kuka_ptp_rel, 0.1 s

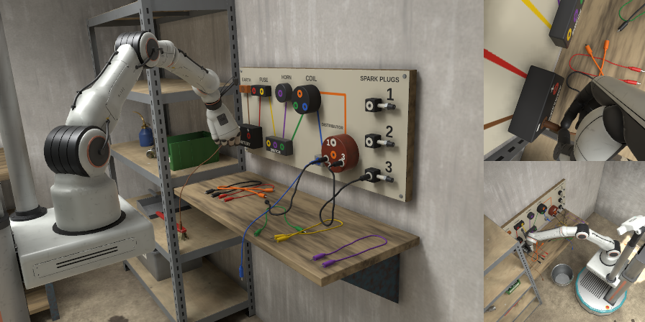R joints -36 46 68 -20 48 133, 751 490 947, 44 71 -55, 7 -64 -76, 0, tips 24 54 155, 26 76 157, 9 62 99, -14 58 88, -30 56 80. Torso joints 512. Base. Camera -118 -1049 1315, 49 83 -26, 85 -52 -7

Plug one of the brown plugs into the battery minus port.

GRIP(0.3)
SET_middle({middle_x 0.1, middle_y 0.1, middle_z -1.6})
SET_ring({ring_x -0.9, ring_y 0.9, ring_z -0.7})
